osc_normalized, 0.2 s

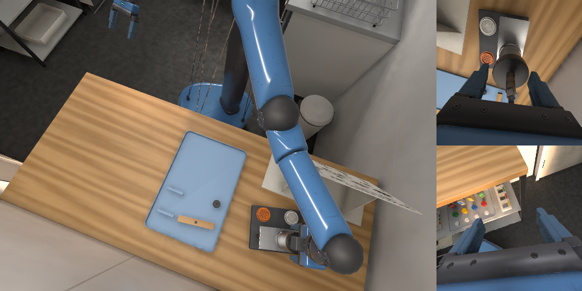R 403 -200 963, 58 40 -71, 56 -83 -1, 94. L 169 853 1072, 0 0 -100, 56 83 0, 72. Base. Camera 388 687 1761, -19 -27 -95, -91 42 6

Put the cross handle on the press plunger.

[0.000, 0.000, 0.000, 0.000, 0.000, 0.000, -1.00, 0.000, 0.000, 0.000, 0.000, 0.000, 0.000, -0.53, 0.000, 0.000, 0.000]
